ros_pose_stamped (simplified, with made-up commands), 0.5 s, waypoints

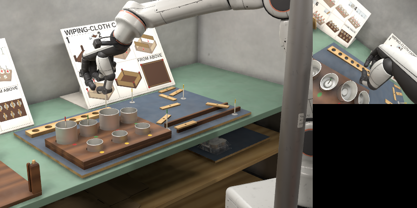R 540 450 925, 9 4 -99, 92 38 10, 3, tips 24 49 155, 26 84 157, 9 63 104, -14 57 93, -31 56 84. Base. Camera -908 773 1413, 89 -32 -34, -34 -94 -1
pose: {position: {x: 0.5400, y: 0.4499, z: 0.9255}, orientation: {x: 0.554, y: 0.831, z: 0.043, w: 0.027}}
gripper: {position: 0.0028}
thumb: {thumb_x: 0.0244, thumb_y: 0.0493, thumb_z: 0.1549}
index: {index_x: 0.0257, index_y: 0.0842, index_z: 0.1565}
middle: {middle_x: 0.0086, middle_y: 0.0626, middle_z: 0.1035}
ring: {ring_x: -0.0143, ring_y: 0.0570, ring_z: 0.0935}
little: {little_x: -0.0310, little_y: 0.0561, little_z: 0.0842}
base: {forward: 0.0000, left: 0.0000, turn_left: 0.000}

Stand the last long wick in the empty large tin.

pose: {position: {x: 0.6364, y: 0.4010, z: 0.9160}, orientation: {x: 0.558, y: 0.828, z: 0.045, w: 0.030}}
gripper: {position: 0.0026}
thumb: {thumb_x: 0.0244, thumb_y: 0.0494, thumb_z: 0.1550}
index: {index_x: 0.0257, index_y: 0.0839, index_z: 0.1564}
middle: {middle_x: 0.0086, middle_y: 0.0616, middle_z: 0.1052}
ring: {ring_x: -0.0143, ring_y: 0.0568, ring_z: 0.0936}
little: {little_x: -0.0299, little_y: 0.0551, little_z: 0.0848}
